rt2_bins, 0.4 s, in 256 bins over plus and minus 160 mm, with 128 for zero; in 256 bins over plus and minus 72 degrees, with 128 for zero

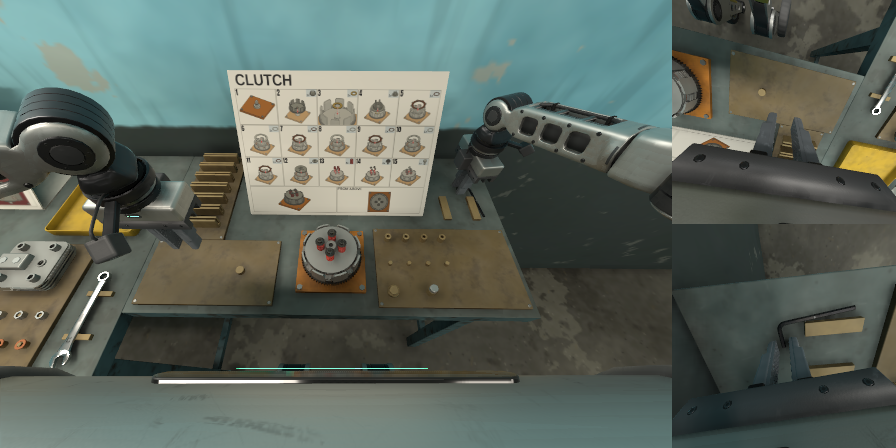R 537 -322 5, 0 1 -100, -99 -12 0, 16. L 306 250 133, 0 0 -100, 1 100 0, 22. Base. Head 0 57. Camera 110 0 489, 54 0 -84, 0 -100 0

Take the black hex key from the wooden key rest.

0 128 128 126 128 128 128 255 128 128 128 128 128 128 205 128 128 128 128 128
